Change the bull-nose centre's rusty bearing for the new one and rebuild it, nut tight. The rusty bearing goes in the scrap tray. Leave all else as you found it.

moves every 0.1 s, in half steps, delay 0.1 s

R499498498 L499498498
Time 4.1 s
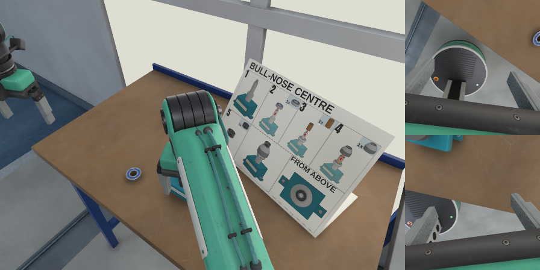C544 R493621329499600500598501479110e514593242 L390607378500600500598500480110e298564385

B503497498
L496498498 B511489492
B521478484
B530468477
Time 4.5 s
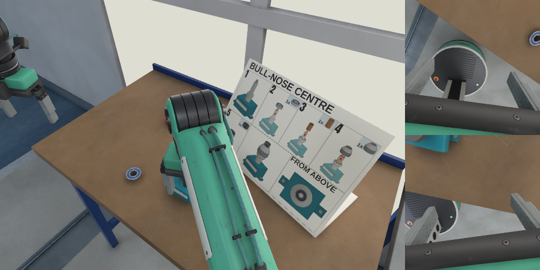C544 R499621329500600500597500477110e519593242 L397607380500600500598500478110e306564389

B537461473
B542456470
B542456469
B539458470
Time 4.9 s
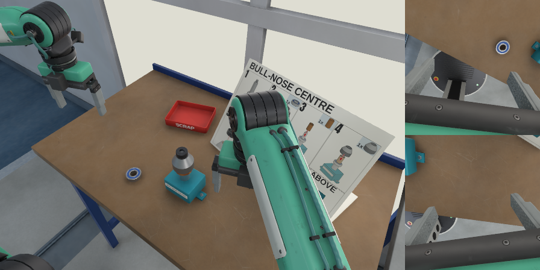C544 R523622329499600500595501470110e532593241 L425608387500600500596500471110e329564401

B534464474
L492496496 B526471480
B517482487
hold
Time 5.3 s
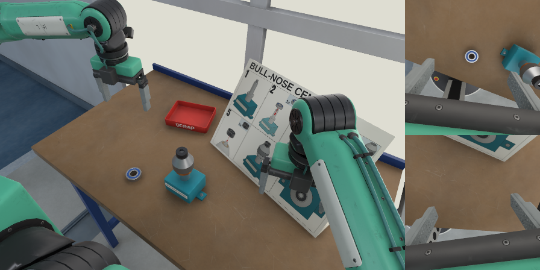C544 R544622327499600500593501464110e549593238 L450608391499600500593500464110e358563412

R490492497
hold
hold
hold
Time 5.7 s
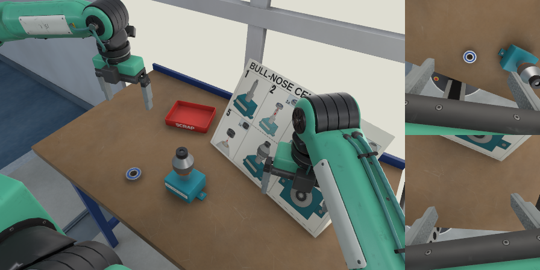C544 R544621326500600500593500463110e550593237 L450607391500600500593500464110e361564414

hold
hold
hold
R477492513499498498460 L474502490
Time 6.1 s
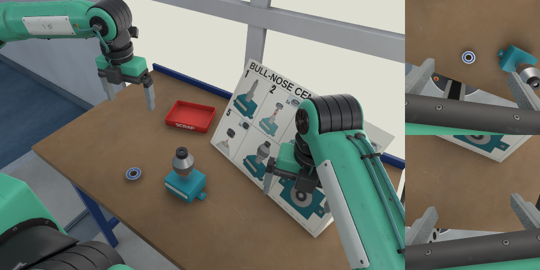C544 R545621327499600500593501463110e550593237 L451607392500600500593500464110e362564414

R457490529500494497460 L452506481
R432484546500490497460 L426510474
R415480554500486500478 L409512467
R409478558500486500500 L405512465
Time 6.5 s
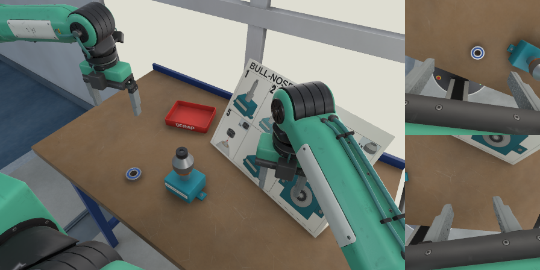C544 R532619335500600500595499469054e553583247 L438610387500600500593500464110e350565416

R409480558501486502500 L410510466500500500500
R410480560501484502500 L429508471
R410480560501482502500 L451506480
R410482560503482500500 L474504490
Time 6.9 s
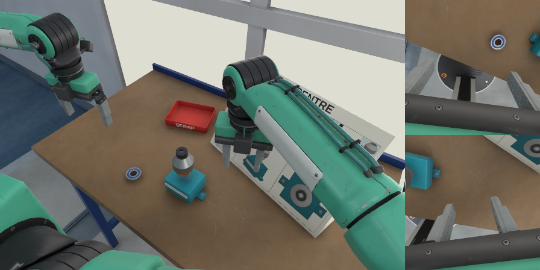C544 R514615347500600500598500480054e554567264 L423612381501600501593500464110e338566417

R409484558503480500500
R407484560501478502500 L496498498
R408484561501476502500e471444603
R411488559500472500500e468458606
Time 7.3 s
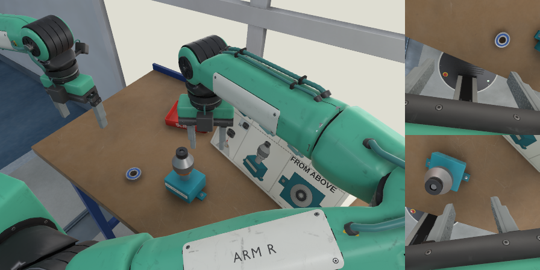C544 R495612360500600500600500495054e549553284 L422612381500600500593500464110e337566417

R417492552500466500500
R435500540501464502500
R457506526501464502500
R479504512501476502500
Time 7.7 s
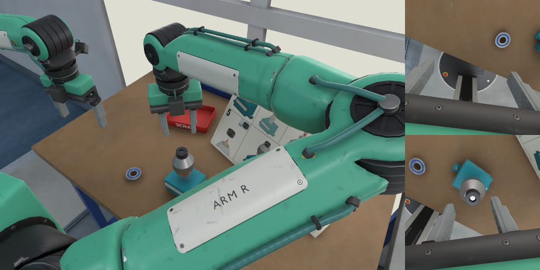C544 R482613368500600500598500520054e543547299 L422612381500600500593500464110e337566417

R492500503
hold
hold
hold
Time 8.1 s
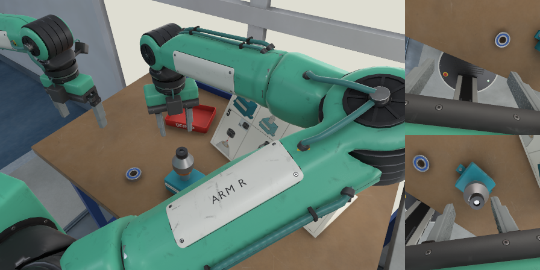C544 R481613369500600500597500524054e543547300 L422612381500600500593500464110e337566417

hold
hold
R498498497 L496498498
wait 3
R503516485
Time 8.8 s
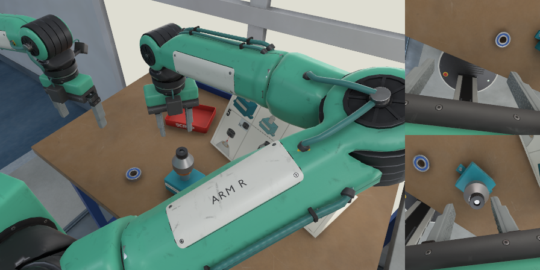C544 R481613369500600500597500524054e543547300 L422612381500600500593500464110e337566417

R509536473e511510481
R511554471e508506484
R507558479
R503550490
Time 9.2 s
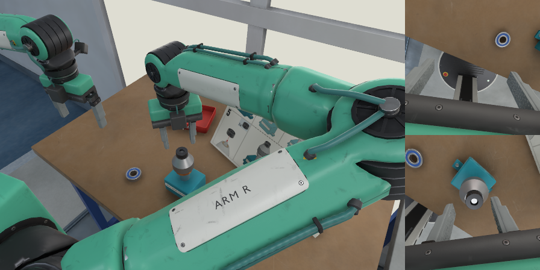C544 R483623364500600500597500524054e545549297 L422612380500600500593500464110e337566417

R500534497
R499514498
L498498497
R496498498
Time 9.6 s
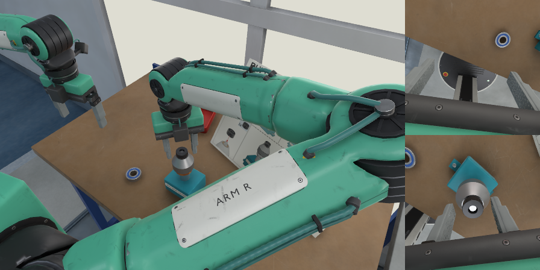C544 R483628364500600500597500524054e546551298 L422612381500600500593500464110e337566417

R496498498500500500460
R497498500500500500460
R499498498500500500460
hold
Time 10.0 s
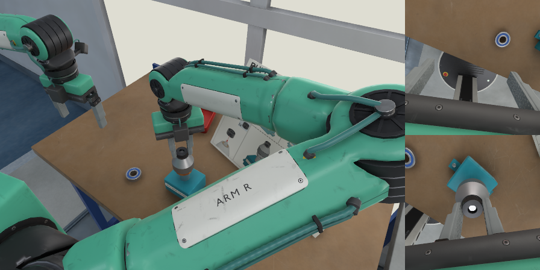C544 R483628364500600500597500524029e545550298 L422612380500600500593500464110e337566417

R496498498
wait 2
R496498498500456500500e492486503
R496498498500412500500
R496498498500392500500
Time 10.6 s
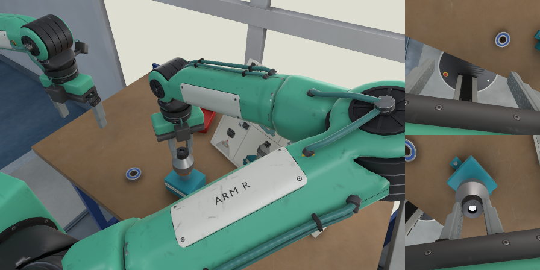C544 R483628364500600500586500551029e545549298 L422612380500600500593500464110e337566417

R496498498500390500500e497498502
R496498498499390498500
R496498498499392498500
R496498498500392500500e501506504
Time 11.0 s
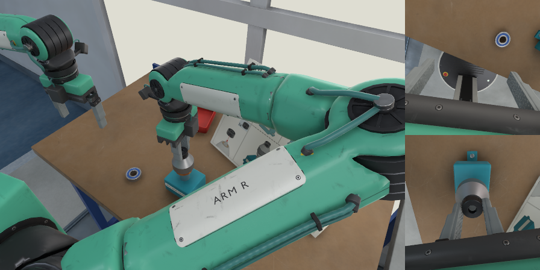C544 R483628364500600500525500597029e545549298 L422612380500600500593500464110e337566417

R496498498500392500500
R496498498499390498500
R496498498497392500500
R496498498498392501500e494490502
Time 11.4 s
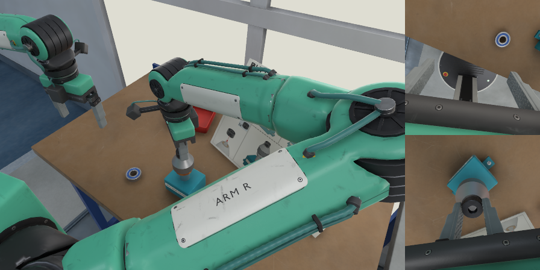C544 R483627364500600500457500590029e545550298 L422612380500600500593500464110e337566417

R496498498498392501500
R496498498499392498500
R496498498500392500500e498500504
R496498498500392500500
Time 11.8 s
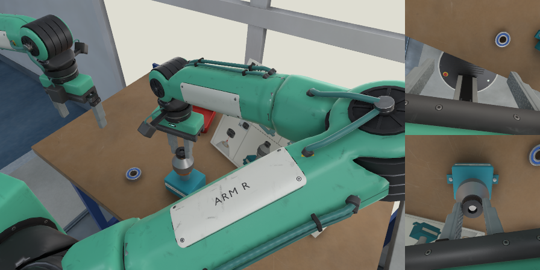C544 R483627364499600500403500525029e545549298 L422612380500600500593500464110e337566417

R496498498499392498500
R496498498499392498500
R496498498499400498513e508520507
R496498498500436500500 Le497496500
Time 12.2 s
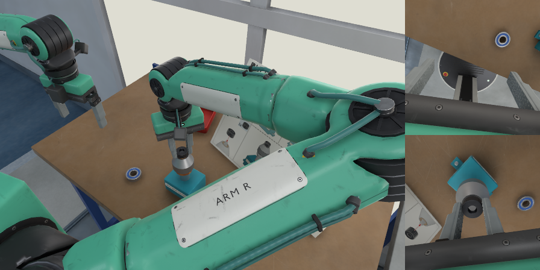C544 R483627364500600499409500459029e545550298 L422612380500600500593500464110e337566417

R496498498500474500500
hold
hold
hold
R499498498500548500500
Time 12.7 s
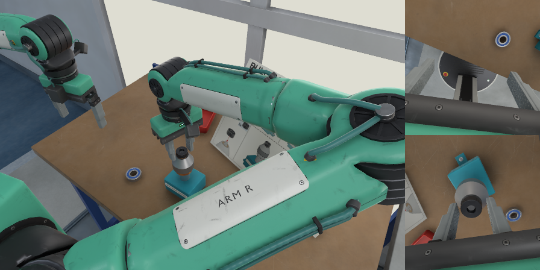C544 R483627364500600500419500441042e546552298 L422612380500600500593500464110e337566416

R499498498500594500500
R497498500502614499500e491482502
R497498500503614500500
R499498498503616500500
